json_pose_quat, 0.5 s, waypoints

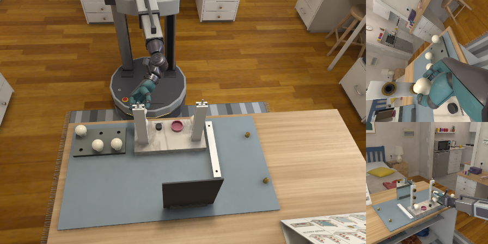R 808 42 163, 99 14 -2, 11 -85 -52, 42, tips 15 15 122, 24 72 123, 6 72 123, -8 29 65, -17 31 56. Base. Camera 1414 148 973, -56 6 -83, 4 100 5
{"arm": {"position": [0.808, 0.042, 0.163], "rotation": [0.236, -0.701, 0.146, -0.657], "gripper": 0.042, "thumb": [0.015, 0.015, 0.122], "index": [0.024, 0.072, 0.123], "middle": [0.006, 0.072, 0.123], "ring": [-0.008, 0.029, 0.065], "little": [-0.017, 0.031, 0.056]}, "base": [0.000, 0.000, 0.000]}

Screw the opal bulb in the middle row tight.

{"arm": {"position": [0.795, 0.041, 0.166], "rotation": [-0.133, -0.707, -0.202, -0.664], "gripper": 0.050, "thumb": [0.014, 0.014, 0.122], "index": [0.024, 0.079, 0.123], "middle": [0.006, 0.080, 0.123], "ring": [-0.009, 0.030, 0.073], "little": [-0.017, 0.032, 0.066]}}
